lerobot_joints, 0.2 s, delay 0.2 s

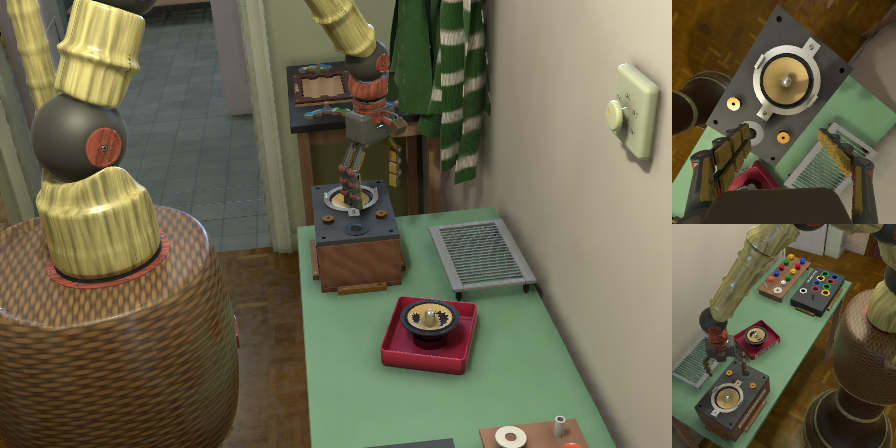R joints -34 30 34 82 0 34 -86, 529 338 178, 0 0 -100, 87 50 0, 105. Torso joints 371. Base. Camera 187 -1089 956, 15 85 -50, 97 -22 -7
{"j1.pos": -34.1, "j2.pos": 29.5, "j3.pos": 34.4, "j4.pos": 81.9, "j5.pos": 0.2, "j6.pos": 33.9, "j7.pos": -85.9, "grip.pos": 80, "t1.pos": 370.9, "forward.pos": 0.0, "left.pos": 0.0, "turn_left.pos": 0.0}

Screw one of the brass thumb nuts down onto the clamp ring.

{"j1.pos": -32.3, "j2.pos": 29.2, "j3.pos": 34.6, "j4.pos": 82.3, "j5.pos": 0.3, "j6.pos": 33.7, "j7.pos": -93.9, "grip.pos": 39, "t1.pos": 370.9, "forward.pos": 0.0, "left.pos": 0.1, "turn_left.pos": 0.0}
